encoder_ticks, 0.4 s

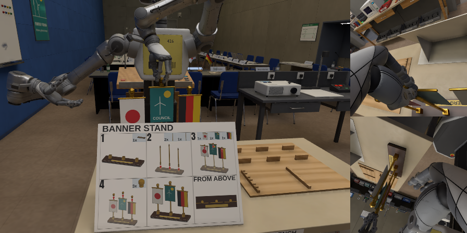R joints -10 53 20 88 -53 100 -76, 407 -428 293, 23 91 33, -10 36 -93, 104, tips 9 -10 133, 25 112 135, 7 113 135, -11 113 131. L joints 124 25 -98 102 -88 87 -49, 485 -60 351, 0 0 -100, -84 -54 0, 2, tips 17 -42 132, 23 -50 134, 6 -70 136, -12 -52 130. Torso joints 788. Base. Camera 1476 -156 509, -94 16 -31, 16 99 2
1936,2648,2278,3055,1443,3189,1179,104,9,-10,133,25,112,135,7,113,135,-11,113,131,3455,2334,938,3213,1047,3034,1486,2,17,-42,132,23,-50,134,6,-70,136,-12,-52,130,788,0,0,2048

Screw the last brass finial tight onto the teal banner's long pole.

1936,2648,2279,3055,1444,3189,1180,104,9,-10,133,25,112,135,7,113,135,-11,113,131,3458,2371,947,3271,988,2965,1388,0,17,-69,119,19,-33,125,6,-49,127,-12,-53,130,788,0,0,2048
